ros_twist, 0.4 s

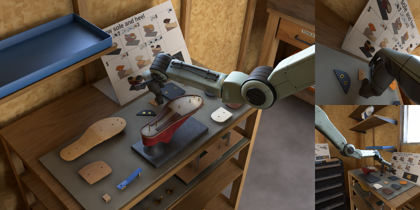R 772 -68 845, -10 -15 -98, 84 -55 0, 30, tips 22 23 129, 22 90 130, 8 53 90, -13 48 79. Camera 99 874 1808, 43 -62 -66, -82 -58 1

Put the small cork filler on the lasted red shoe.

twist: {linear: {x: -0.001, y: 0.000, z: -0.010}, angular: {x: 0.00, y: 0.00, z: 0.00}}
gripper: {position: 0.030}
thumb: {thumb_x: 0.000, thumb_y: 0.000, thumb_z: 0.000}
index: {index_x: 0.000, index_y: 0.000, index_z: 0.000}
middle: {middle_x: 0.000, middle_y: 0.000, middle_z: 0.000}
ring: {ring_x: 0.000, ring_y: 0.000, ring_z: 0.000}
